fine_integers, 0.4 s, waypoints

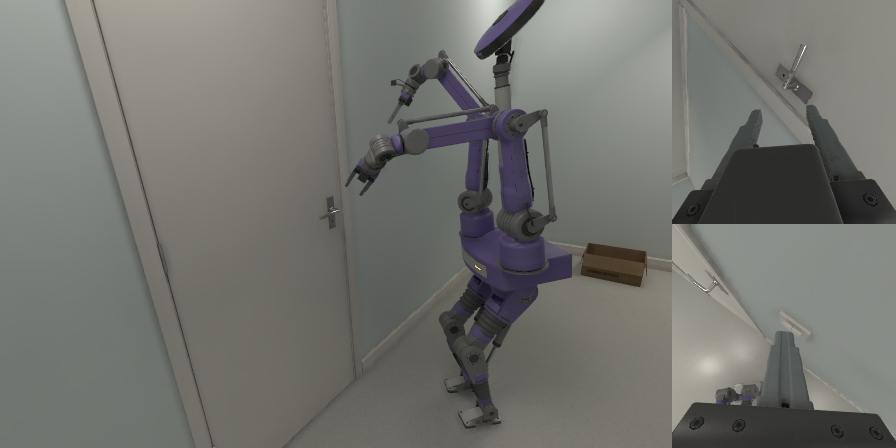R 291 -384 1379, 56 -9 -82, -21 -98 -4, 0. L 517 49 1150, 34 -69 -63, 81 -13 58, 53. Camera 608 1229 1385, -1 -95 -30, -100 3 -8
29101,-38394,137948,29504,-3372,9303,0,51746,4893,114974,18750,12661,-1450,5300

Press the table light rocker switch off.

31246,-36412,131021,28727,-4605,9226,0,56522,400,110705,20946,11241,1103,5300
